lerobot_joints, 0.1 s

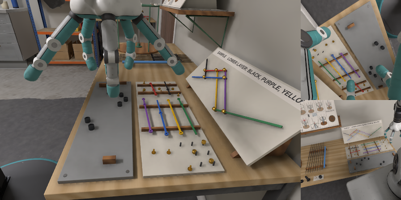R joints 36 31 112 0 38 -121, 455 -286 206, -1 1 -100, 9 100 0, 107, tips 0 -66 147, 112 -37 129, 35 48 147, -35 48 147, -112 -37 129. Torso joints 734. Camera 425 -589 320, 29 82 -49, 95 -31 4
{"j1.pos": 36.0, "j2.pos": 30.7, "j3.pos": 112.1, "j4.pos": 0.0, "j5.pos": 37.7, "j6.pos": -120.9, "grip.pos": 68, "thumb_x.pos": 0.0, "thumb_y.pos": -66.1, "thumb_z.pos": 147.0, "index_x.pos": 112.4, "index_y.pos": -36.9, "index_z.pos": 129.4, "middle_x.pos": 35.2, "middle_y.pos": 48.0, "middle_z.pos": 147.0, "ring_x.pos": -35.2, "ring_y.pos": 48.0, "ring_z.pos": 147.0, "little_x.pos": -112.4, "little_y.pos": -36.9, "little_z.pos": 129.4, "t1.pos": 733.8}

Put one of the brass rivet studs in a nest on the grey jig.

{"j1.pos": 35.8, "j2.pos": 37.0, "j3.pos": 106.4, "j4.pos": 0.2, "j5.pos": 36.7, "j6.pos": -118.9, "grip.pos": 56, "thumb_x.pos": 0.0, "thumb_y.pos": -58.1, "thumb_z.pos": 147.0, "index_x.pos": 112.4, "index_y.pos": -37.0, "index_z.pos": 129.3, "middle_x.pos": 28.2, "middle_y.pos": 39.0, "middle_z.pos": 147.0, "ring_x.pos": -28.2, "ring_y.pos": 39.0, "ring_z.pos": 147.0, "little_x.pos": -112.4, "little_y.pos": -37.0, "little_z.pos": 129.3, "t1.pos": 733.8}
